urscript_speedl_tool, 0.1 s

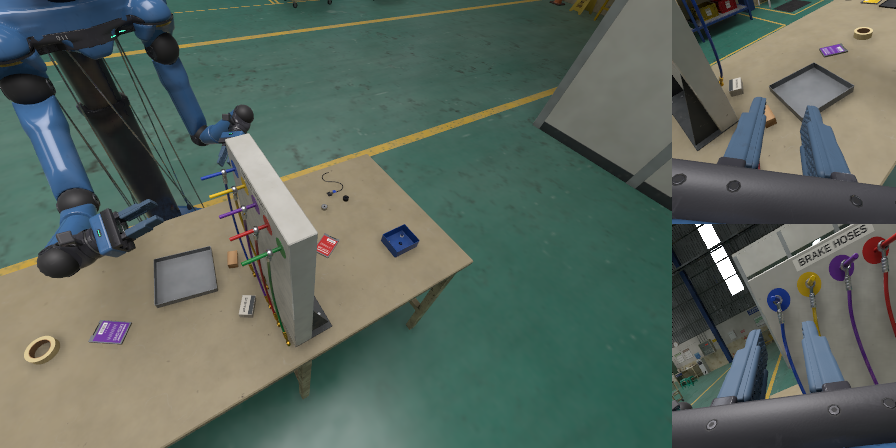R -374 552 452, 85 -32 42, 51 28 -81, 34. L -344 751 875, -16 30 -94, -91 32 26, 34. Base. Camera 1022, 6 78 63, 100 -8 0

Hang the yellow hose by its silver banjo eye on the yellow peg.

speedl(in_tool([-0.006, -0.053, -0.101, -0.05, 0.06, -0.05]), a=5) # right
rq_move(163) # right
speedl(in_tool([0.000, 0.000, 0.000, 0.00, 0.00, 0.00]), a=5) # left
rq_move(163) # left
set_base([0.000, 0.000, 0.00])
